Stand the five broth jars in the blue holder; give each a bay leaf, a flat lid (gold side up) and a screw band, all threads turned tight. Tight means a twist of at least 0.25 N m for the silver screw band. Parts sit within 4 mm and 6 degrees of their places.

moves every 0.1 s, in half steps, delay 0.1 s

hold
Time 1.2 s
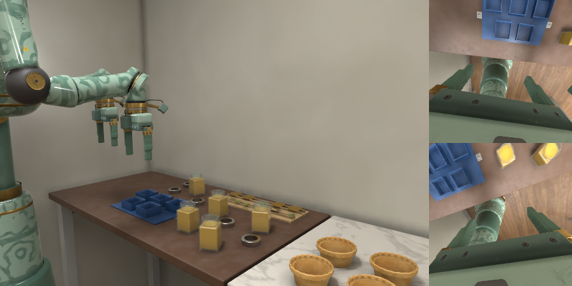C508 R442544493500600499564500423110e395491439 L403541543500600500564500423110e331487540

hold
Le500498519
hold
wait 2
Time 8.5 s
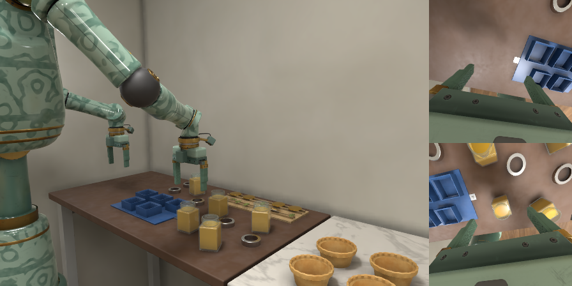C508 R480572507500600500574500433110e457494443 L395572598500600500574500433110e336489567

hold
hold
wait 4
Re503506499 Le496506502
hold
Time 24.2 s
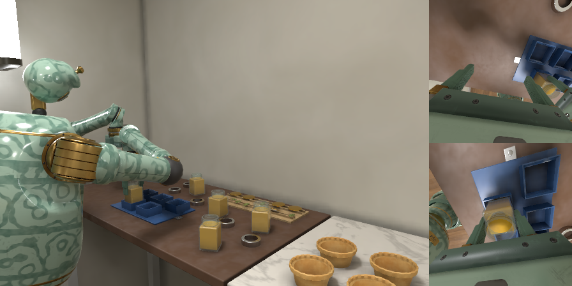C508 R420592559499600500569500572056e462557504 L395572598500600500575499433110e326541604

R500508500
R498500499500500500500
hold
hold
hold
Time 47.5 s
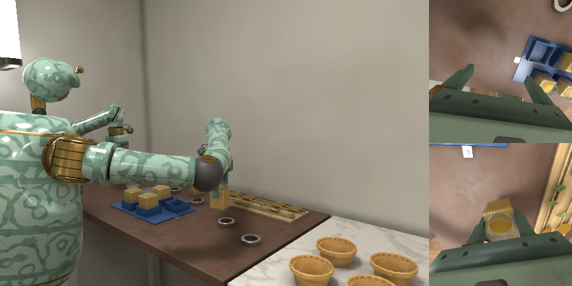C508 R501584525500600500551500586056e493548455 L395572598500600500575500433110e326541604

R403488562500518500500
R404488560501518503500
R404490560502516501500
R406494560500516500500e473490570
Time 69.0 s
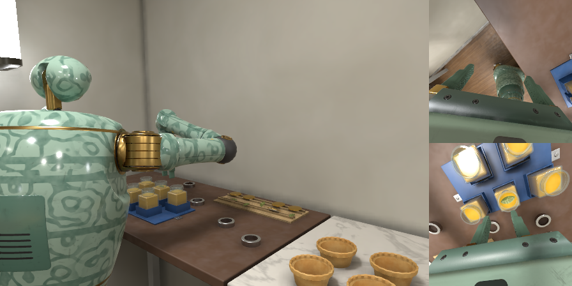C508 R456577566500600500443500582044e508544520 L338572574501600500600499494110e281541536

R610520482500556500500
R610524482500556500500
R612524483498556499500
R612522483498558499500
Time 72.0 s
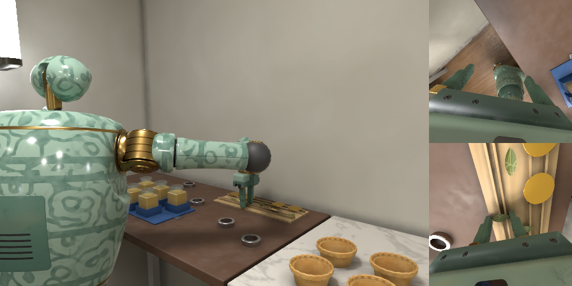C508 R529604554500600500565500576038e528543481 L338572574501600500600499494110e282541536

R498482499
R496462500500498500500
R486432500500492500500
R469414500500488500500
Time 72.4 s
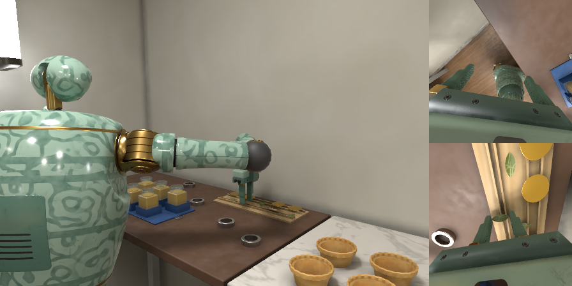C508 R528599554499600500564500577038e528542481 L338572574500600500600500494110e282541536

R445414501500480500500
R423428502500470500500
R405448505500462500500
R394468504498456499500
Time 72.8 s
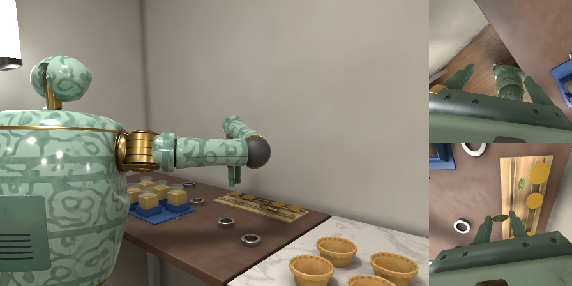C508 R516582554500600501550499587038e528540483 L338572574500600500600500494110e282541536

R387484503498456499500
R385488504499454502500
R387490503499456502500
R387490503499456502500
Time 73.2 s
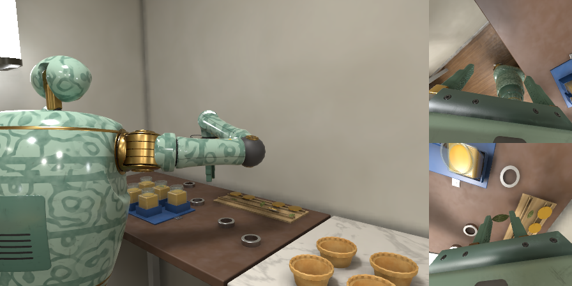C508 R492578556500600501519499598038e526541492 L338572574500600500600500494110e282541536

R387490503500456500500
R387490503500456500500
R389490504499456502500
R387490503499454502500
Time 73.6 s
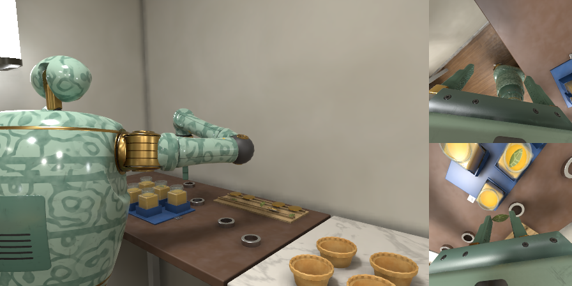C508 R468576557500600500486500599038e519542506 L338572574500600500600500494110e282541536

R389490504499456502500
R387490503502456501500
R389490504502456501500
R390494502500456500500
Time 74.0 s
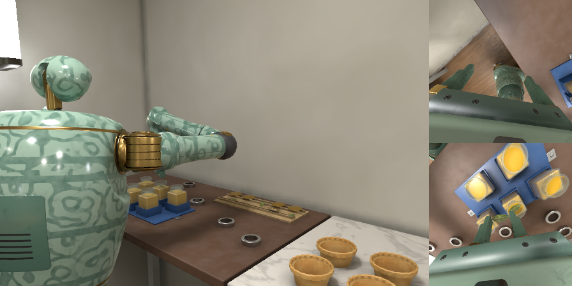C508 R444574558500600500455500589038e507541523 L338572574500600500600500494110e282541536

R392504503499458502500
R399516503501460503500
R432526503501472503500
R465530499502486501500
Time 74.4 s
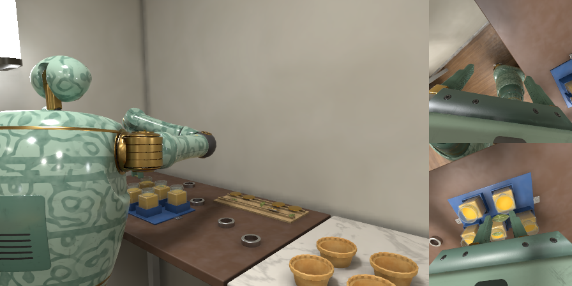C508 R422576559500600500430500572038e489542536 L338572574500600500600500494110e282541536

R489520498
hold
R500500500
hold
hold
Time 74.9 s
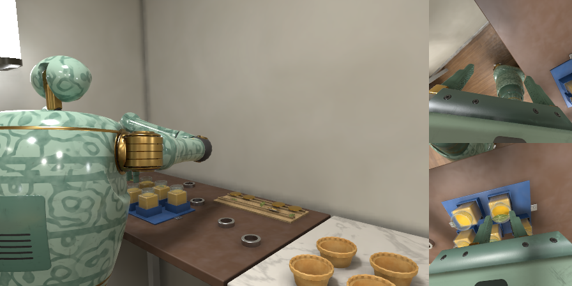C508 R420580559500600500428500569038e486546537 L338572574501600500600499494110e282541536

hold
R500504500
R500510500497500501500
R500512500
R500510500500498500507
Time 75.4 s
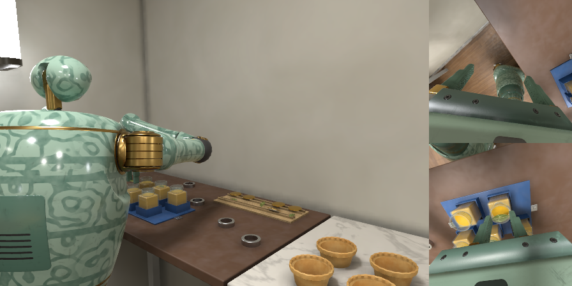C508 R420581559500600500428500570038e485547537 L338572574501600500600499494110e282541536

R501506498
R499502497500500500500
hold
hold
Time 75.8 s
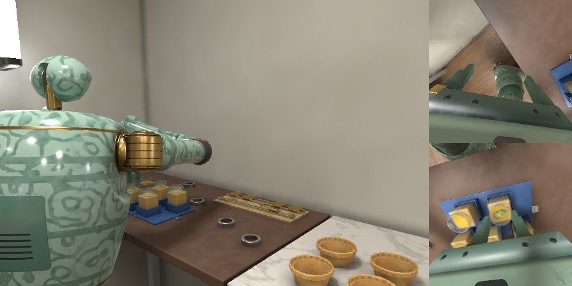C508 R420583559499600499428500569045e485548537 L338572574501600500600499494110e281541536

hold
R504482498
R512466496500504500500
R540454489500512500500
R570454482500518500500
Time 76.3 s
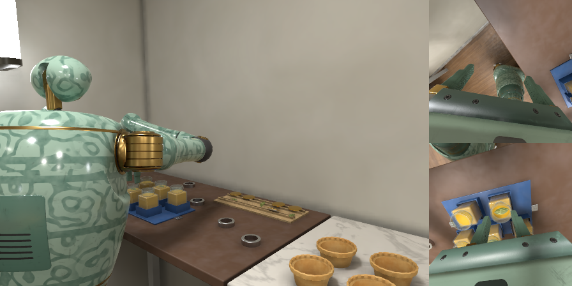C508 R421579559499600499428500570045e486545537 L338572574501600500600499494110e282541536

R592470477500524500500
R604492473500528500500e587492436
R608506473498530499500e586508426
R607514472498530499500
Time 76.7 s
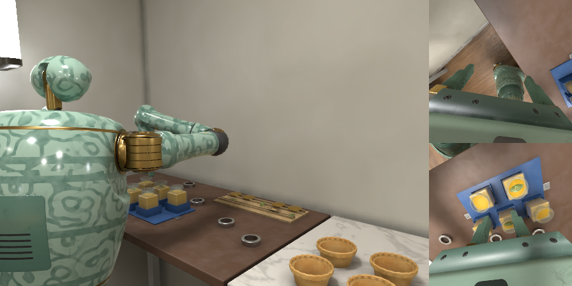C508 R439573555499600500441499581045e502539527 L338572574501600500600499494110e282541536

R608516473498530499500
R608516473498530499500
R607516472500530500500
R606516474501528498500
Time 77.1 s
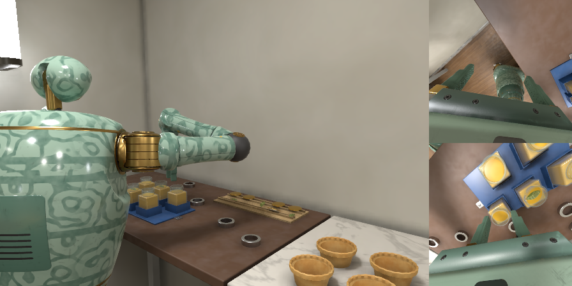C508 R461576549499600500460500592045e518540508 L338572574501600500600499494110e281541536

R607514472499528497500
R606514474498528499500
R606516474500530500500
R606516474500530500500
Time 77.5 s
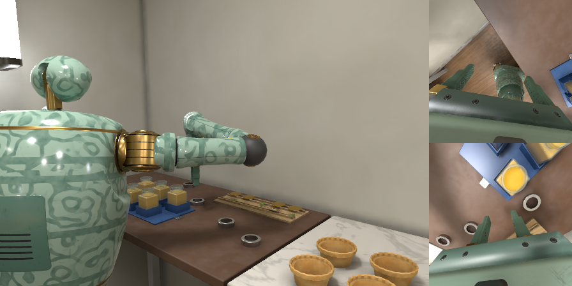C508 R484580543499600500480500598045e527539487 L338572574501600500600499494110e281541536

R607514472501530498500
R606514474501528498500
R606516474500528500500
R606516474498528499500
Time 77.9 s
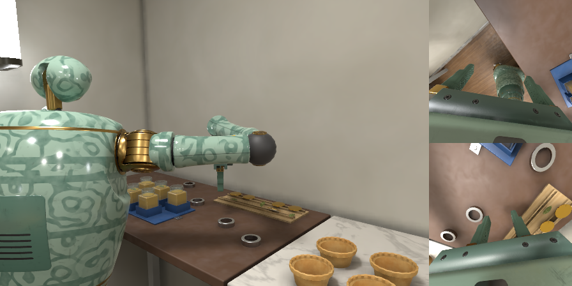C508 R507583537499600500503500600045e530534469 L338572574501600500600499494110e281541536

R606514474499530497500
R606514474501530498500
R607516472501530498500
R607516472500530500500
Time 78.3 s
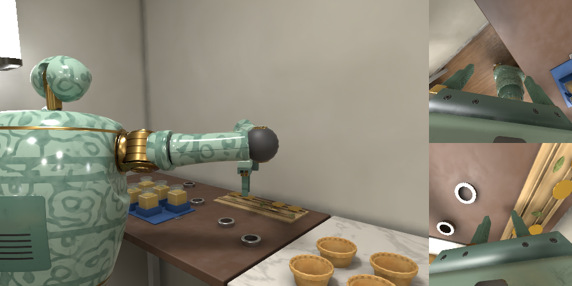C508 R529586532499600500524500597045e529530460 L338572574501600500600499494110e281541536

R605516476500528500500
R603522475501528498500
R597530476501528498500
R586538478499524497500
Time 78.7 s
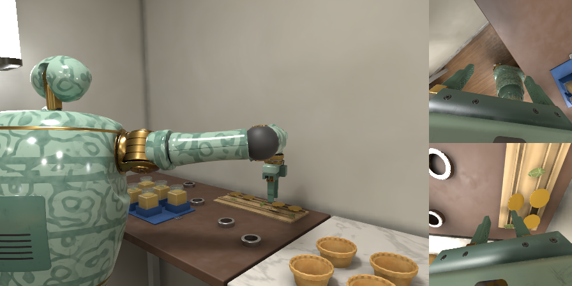C508 R552590526499600500544500590045e529529458 L338572574501600500600499494110e281541536

R558540487499516497500
R526534495
R508520498500502500500
hold
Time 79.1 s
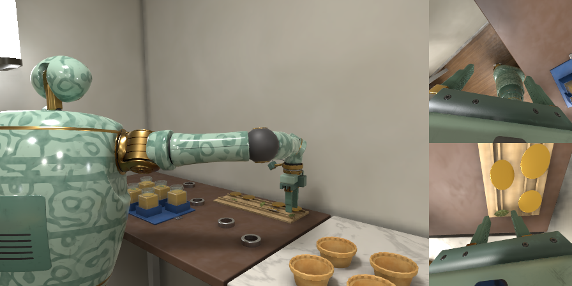C508 R565598523500600500555500584045e529531461 L339572574501600500600499494110e281541536

hold
hold
hold
hold
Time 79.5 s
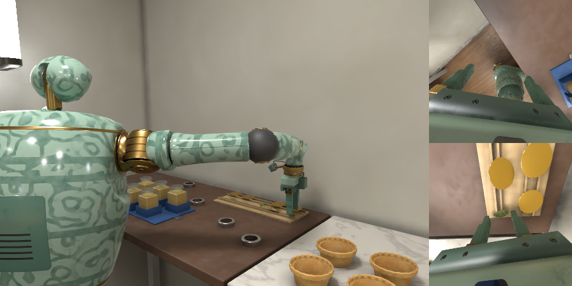C508 R566599523500600500555500583045e529532461 L338572574501600500600499494110e281541536

R497500501
hold
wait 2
R500508500
R500518500501502498500
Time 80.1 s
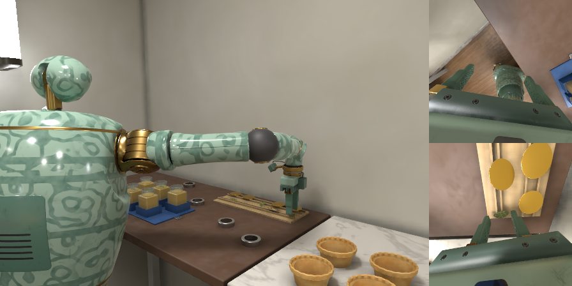C508 R565599523500600500555500583045e529532461 L338572574501600500600499494110e281541536

R502522501
R503518499
R501510498
R500504500
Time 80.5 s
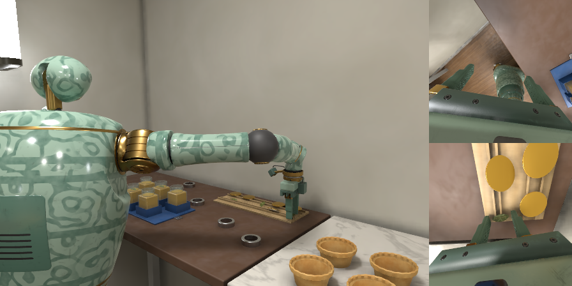C508 R566604523500600500556500583045e530533462 L338572574501600500600499494110e281541536

hold
R500498500500500500492
R499498497
hold
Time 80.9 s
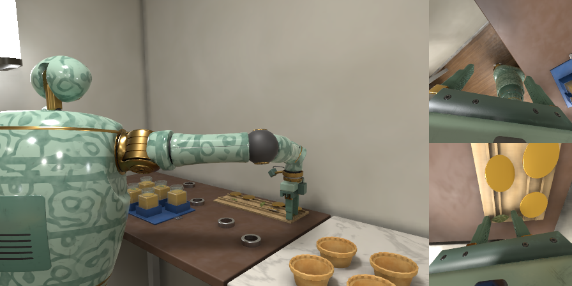C508 R566604523500600500556499583037e530533462 L338572574501600500600499494110e281541536

hold
hold
hold
R494484501500498500500
R485466502500496500500
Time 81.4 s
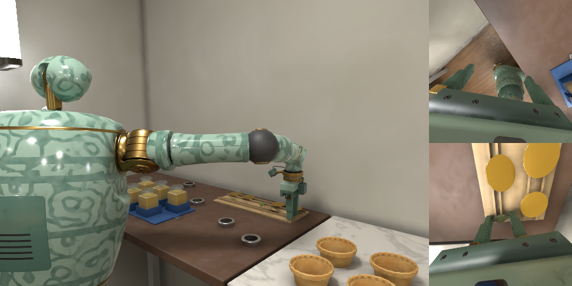C508 R566604523500600501556499583037e530533462 L338572574501600500600499494110e281541536

R456452506500486500500
R425450510500478500500e498492473
R404456514500470500500e497494475
R394466514499468502500e497494482
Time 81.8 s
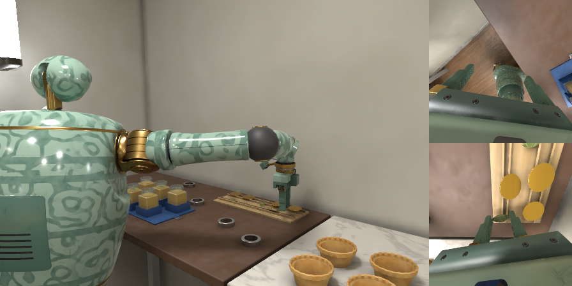C508 R557595524501600500548499588037e529530458 L338572574500600500600500494110e282541536

R393476513499466502500e498492492
R392480515499466502500
R390480514499466502500
R387480515499464502500
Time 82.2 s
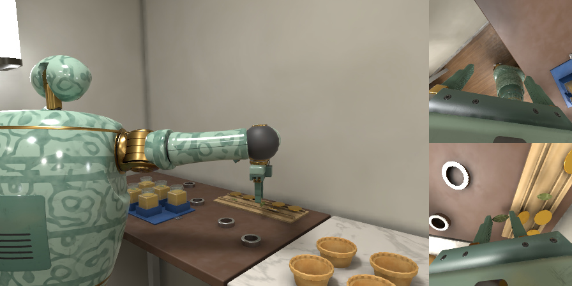C508 R535590528501600500525499597037e529529456 L338572574500600500600500494110e282541536

R387480515501464503500
R387480515501466503500
R390480514499466502500
R389480516499466502500
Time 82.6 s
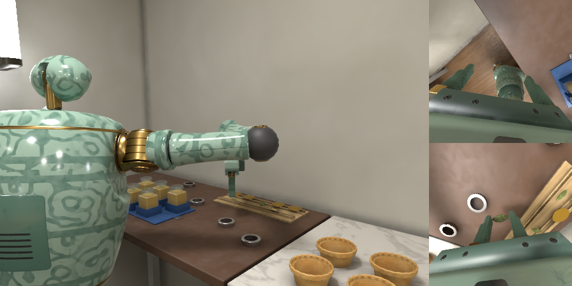C508 R511585531501600501500499600037e529530461 L338572574500600500600500494110e282541536

R391480517499466502500
R392480515499466502500
R390480514499466502500
R390480514500466500500e478524604
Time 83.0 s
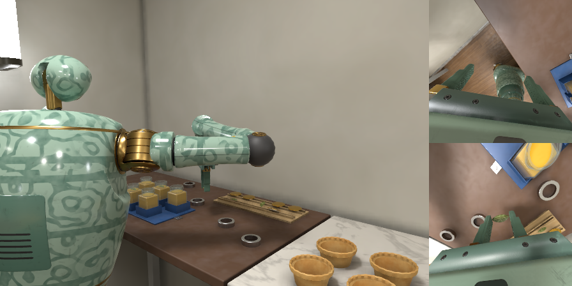C508 R488581535500600500475500597037e529537476 L338572574500600500600500494110e282541536

R390480514500466500500
R390480514499466502500
R390480514499466502500
R390484514501466503500
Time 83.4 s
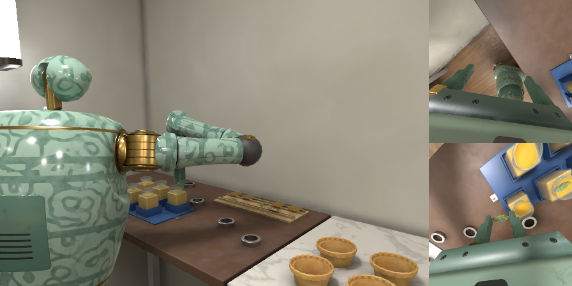C508 R465577538500600500452500587037e523541500 L338572574500600500600500494110e282541536

R396496513501466503500
R403508513500470500500
R433518510500480500500
R465526504501488503500
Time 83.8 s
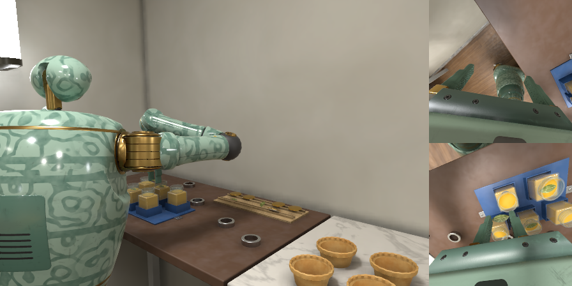C508 R442576541501600500432501573037e508541521 L338572574500600500600500494110e282541536

R488520500
hold
hold
hold
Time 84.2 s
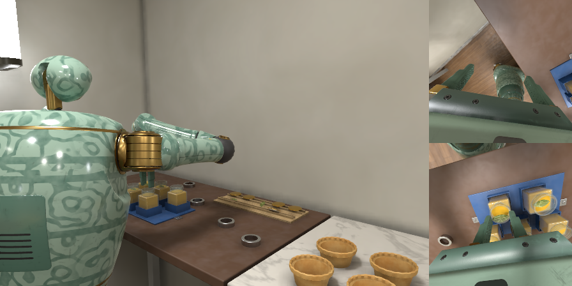C508 R437580542500600500428500569037e505544524 L339572574500600500600500494110e282541536

hold
hold
R503500499
hold
hold
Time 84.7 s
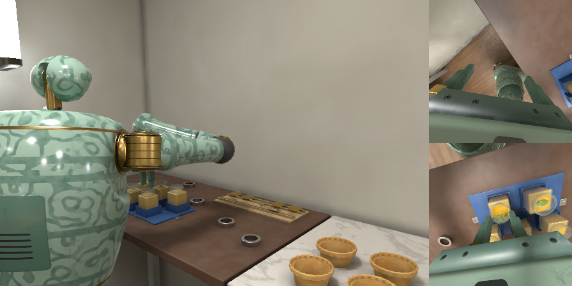C508 R438580542499600500428500569037e505545524 L338572574501600500600499494110e282541536

R501498498
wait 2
R498504499
R498510499
R499512497
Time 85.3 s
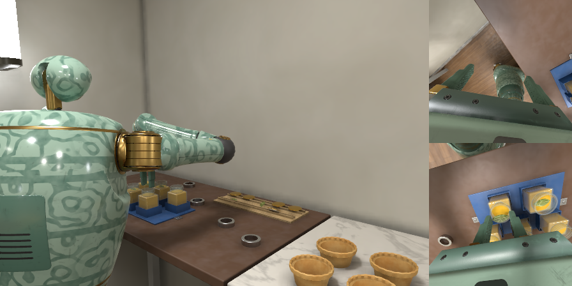C508 R438580542499600500428500569037e505545524 L338572574501600500600499494110e282541536

R501510498501500498507
R501506498
hold
hold
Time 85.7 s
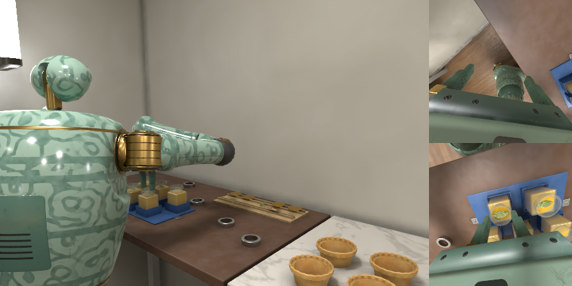C508 R438582542500600500428500569044e505546524 L338572574501600500600499494110e282541536

hold
hold
R503482499e499492502
R513464501
R543456506498498499500
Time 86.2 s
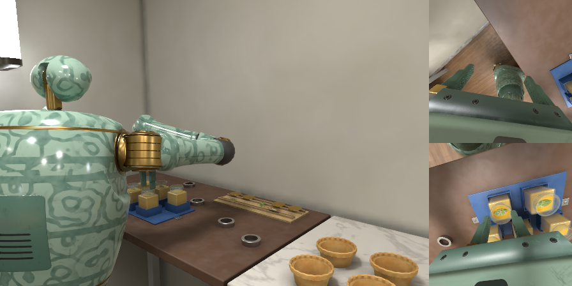C508 R438580542500600500428500569044e505546524 L338572574501600500600499494110e282541536

R576460510498494499500e553460448
R600480510498492499500e564480427
R609502511498492499478e560506419
R612516513499492497500e550518420
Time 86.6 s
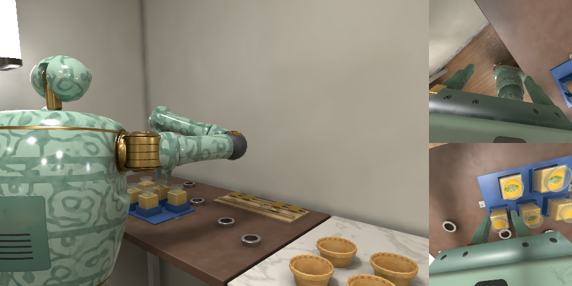C508 R455574544501600499425501566043e514539514 L338572574501600500600499494110e282541536

R611522515499492497500
R611524515499494497500
R612524513499494497500
R612524513499492497500
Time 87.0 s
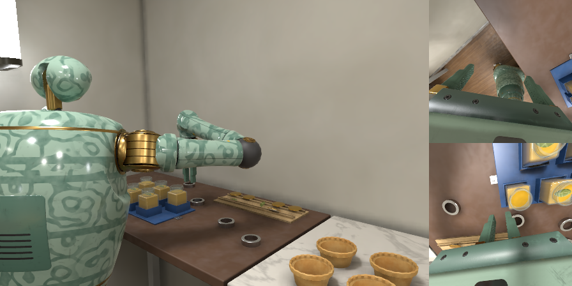C508 R479578547501600499422502562022e524543497 L338572574501600500600499494110e281541536

R611524515499492497500
R614524514499492497500
R609524514499492497500
R611524515502492497500
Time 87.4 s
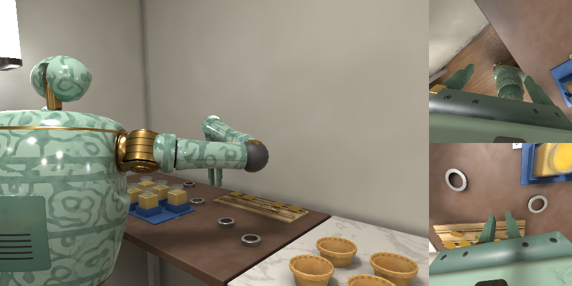C508 R503583549503600497418504557022e527543486 L338572574501600500600499494110e281541536

R611524515502492497500
R612526513499492497500
R611530515499492497500
R604538515499494497500
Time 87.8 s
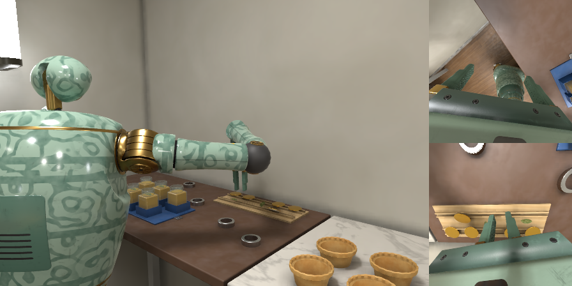C508 R527589552504600497415505552022e528544482 L338572574501600500600499494110e281541536

R593546513499494497500
R563546509
R531540503502498497500
R511524502
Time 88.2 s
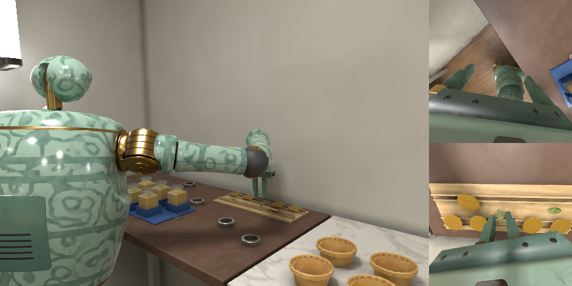C508 R543597554504600497413505549022e527547485 L339572574501600500600499494110e281541536

hold
hold
hold
hold
hold
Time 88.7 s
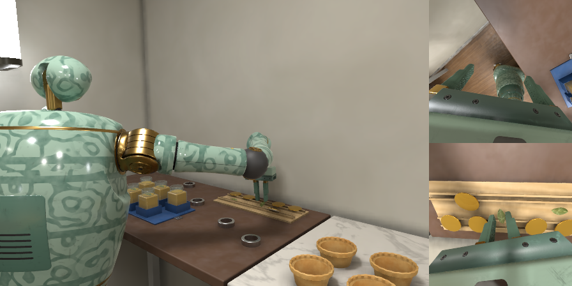C508 R544600554505600498413506549022e527548485 L338572574501600500600499494110e282541536

R498500499
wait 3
R500508500
R502518501498500499500
R503522499
R500520500497500501500
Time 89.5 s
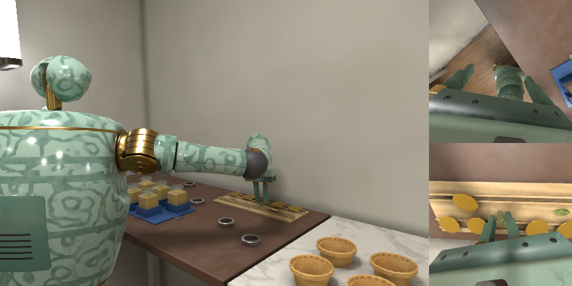C508 R544602554506600497413506549022e526549485 L338572574501600500600499494110e282541536

R500510500
R500502500500500500500
hold
R501498498500500500494
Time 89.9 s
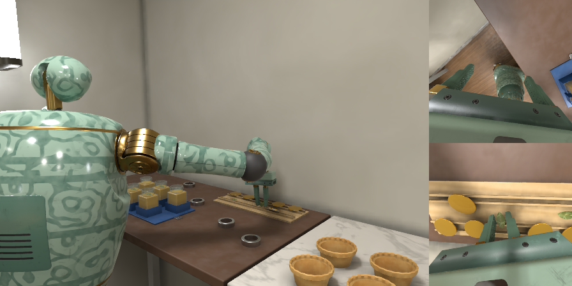C508 R544604555505600496413507549022e526550486 L338572574501600500600499494110e282541536

hold
hold
R498500499
hold
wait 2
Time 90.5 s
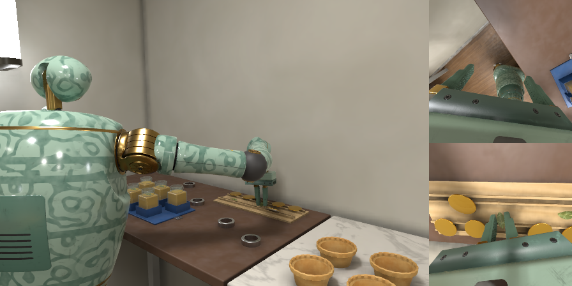C508 R544604555505600496413507549017e526550486 L338572574501600500600499494110e282541536

R498484499
R489468498500496500500
R460458496498480499500
R426454494494466499500
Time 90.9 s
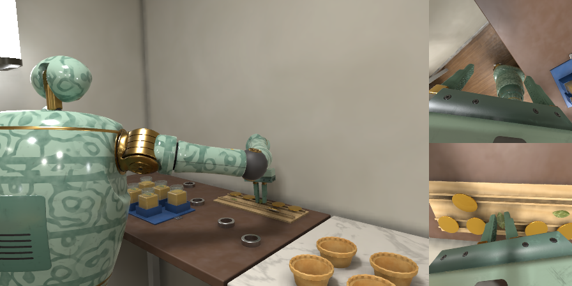C508 R542600554506600496412507547017e526549486 L338572574500600500600500494110e282541536

R406456491492456497500
R397458492489452498500
R395462491488450500500
R393464490488450500500
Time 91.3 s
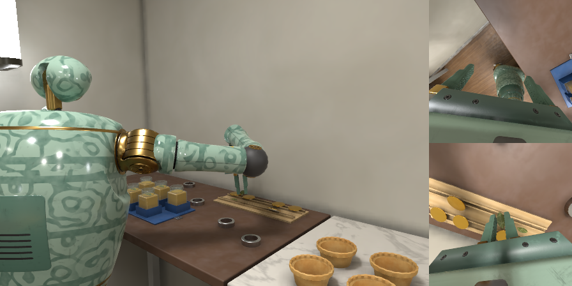C508 R523591553510599493402511516017e527547486 L338572574500600500600500494110e282541536

R393464490487450502500
R392462492487450502500e487480548
R394464493487450502500e483466553
R392462492486450503500e480456558
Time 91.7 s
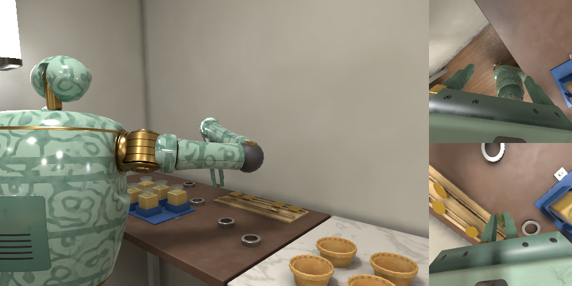C508 R500584552514598489403511478017e525545493 L338572574500600500600500494110e282541536

R393464490485450502500e475450562
R393466490485452502500e465444568
R393476490485452505500e458448568
R400488490485454505500e456456562
